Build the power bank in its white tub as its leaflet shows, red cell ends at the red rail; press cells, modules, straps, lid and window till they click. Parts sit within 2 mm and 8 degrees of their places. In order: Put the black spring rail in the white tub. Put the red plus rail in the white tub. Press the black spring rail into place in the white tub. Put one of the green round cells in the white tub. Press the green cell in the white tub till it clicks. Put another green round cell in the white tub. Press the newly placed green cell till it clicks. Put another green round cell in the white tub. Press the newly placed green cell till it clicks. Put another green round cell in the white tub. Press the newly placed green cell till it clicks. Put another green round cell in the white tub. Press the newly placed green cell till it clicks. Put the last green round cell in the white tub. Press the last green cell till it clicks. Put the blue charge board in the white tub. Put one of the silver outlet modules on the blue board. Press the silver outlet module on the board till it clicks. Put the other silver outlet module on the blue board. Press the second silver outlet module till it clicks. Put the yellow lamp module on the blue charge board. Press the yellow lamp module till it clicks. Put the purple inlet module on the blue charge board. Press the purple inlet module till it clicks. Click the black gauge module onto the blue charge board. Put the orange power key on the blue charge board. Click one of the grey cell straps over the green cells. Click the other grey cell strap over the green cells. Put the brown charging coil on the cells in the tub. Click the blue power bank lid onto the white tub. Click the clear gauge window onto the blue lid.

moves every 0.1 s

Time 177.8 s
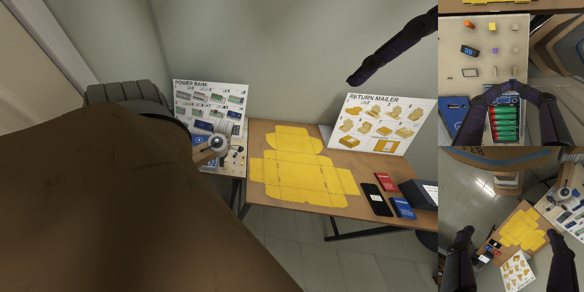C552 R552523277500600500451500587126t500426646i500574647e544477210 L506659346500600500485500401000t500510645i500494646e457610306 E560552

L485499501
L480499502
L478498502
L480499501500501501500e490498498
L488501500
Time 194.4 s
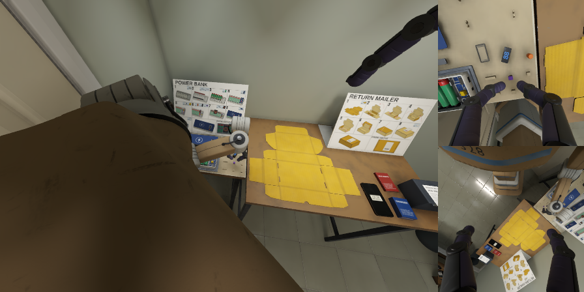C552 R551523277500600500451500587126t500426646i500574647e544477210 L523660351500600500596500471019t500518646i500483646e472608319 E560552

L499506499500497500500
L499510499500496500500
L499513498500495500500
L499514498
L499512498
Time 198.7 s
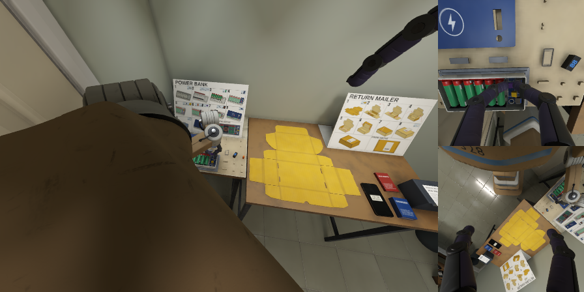C552 R552523277500600500451500587126t500426646i500574647e545477210 L494661361500600500599500485006t500511646i500488647e457608314 E560552

L521495492
L531495489500501500500
L540499486
L545503484499501499500
L542507485
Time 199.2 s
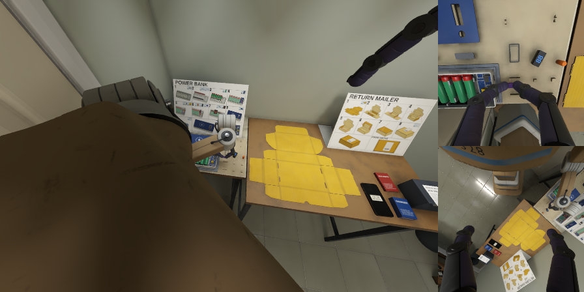C552 R552523277500600500451500587126t500426646i500574647e545477210 L512661355499600499599500484006t500511646i500488647e466608316 E560552

L534510487500501499500
L521511491
L510510495
L503507498
L501504498t500497499i500505499
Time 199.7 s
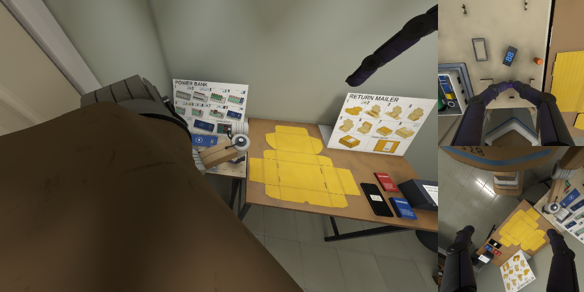C552 R551523277500600500451500587126t500426646i500574647e544477210 L522667352500600499599500483006t500511646i500488647e476609312 E560552

Lt500499500i500502500
Lt500501500i500499500
Lt500503500i500497500
Lt500505499i500495499
Lt500504500
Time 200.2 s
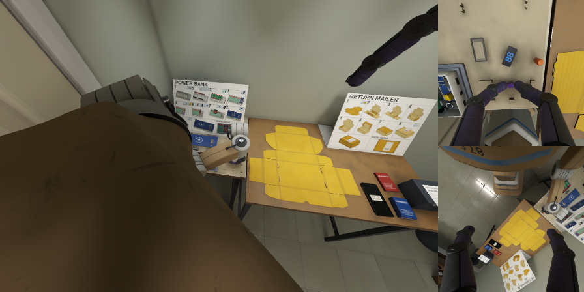C552 R551523277500600500451500587126t500426646i500574647e544477210 L522668351500600499599500483012t500514646i500485647e477609311 E560552

Lt500503500i500498500
hold
L499498499
hold
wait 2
L500490499
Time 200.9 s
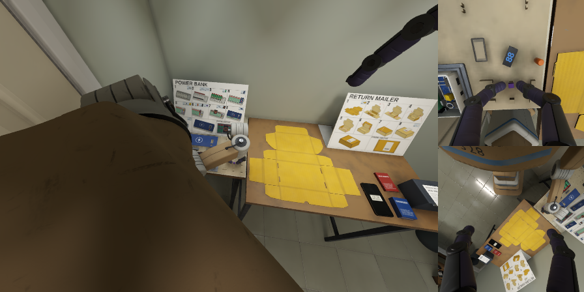C552 R551523277500600500451500587126t500426646i500574647e544477210 L522668351500600499599500483017t500517646i500483647e477609311 E560552

L498482499t500499499i500502499
L490478500500502500500t500495498i500507497
L482479501500507500500t500495500i500505500
L477486500500519500500t500497501
L476494500499530500500t500498501i500502501
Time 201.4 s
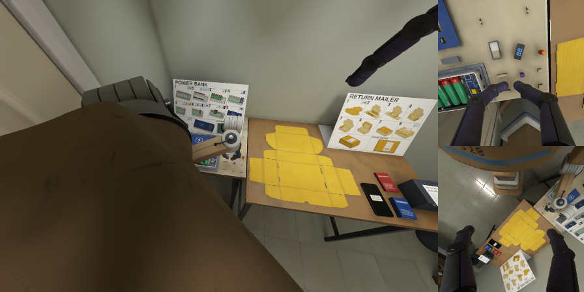C552 R551523277500600500451500587126t500426646i500574647e544477210 L515659352500600500593499464008t500512646i500488646e466608317 E560552

L476498500500535500500t500496500i500504500
L475499499500536500500t500495500i500505500
L474499499500536500500t500495500i500505500
L475499500500537500500t500496500i500505500
L475499500501537501500t500493497i500511495
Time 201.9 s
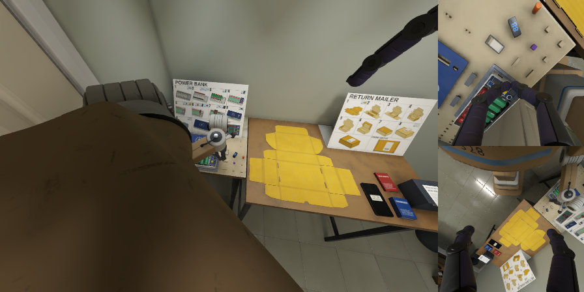C552 R552523277500600500451500587126t500426646i500574647e545477210 L501659353501600499549499413000t500507646i500493647e458610309 E560552

L475499500501536501500t500484491i500524486e489500488
L475499500500536500500t500488494i500517491e491501487
L476499499500535500500t500496499i500506498e494501486
L480500499501529500500t500498499i500504498e496501488
L486499499501521500500t500498499e498500492
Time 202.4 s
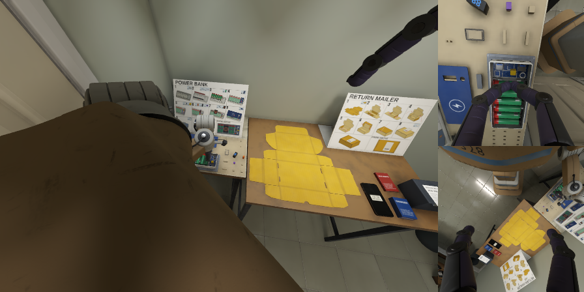C552 R552523277500600500451500587126t500426646i500574647e545477210 L489659354501600500490500401000t500507646i500494646e453610301 E560552

L492499499500511501500i500504498e500500497
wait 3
Lt500498498
Li500504498
Lt500498499
hold
hold
Li500503499
hold
hold
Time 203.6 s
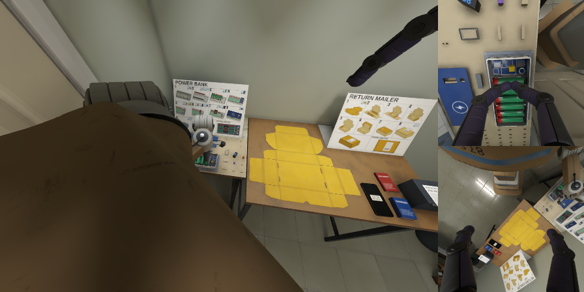C552 R552523277500600500451500587126t500426646i500574647e545477210 L488659354500600500484500401000t500507646i500494646e453610300 E560552

L505500497t500498499i500503499
L510501496t500501500i500499500
L512501496t500504500i500496500
L512501496t500505500i500495500
L507500496t500503500
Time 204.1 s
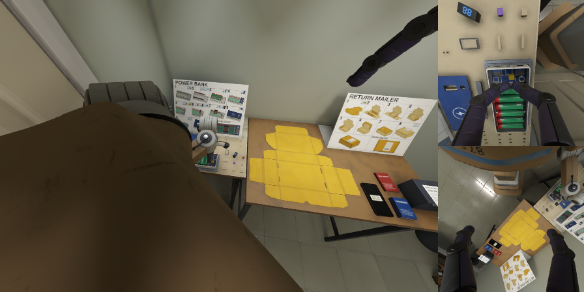C552 R552523277500600500451500587126t500426646i500574647e545477210 L493661353500600500484500401003t500511646i500491646e455610301 E560552

L502500498
L499501498
L499503498i500501500
L500506499t500499500
L500507499
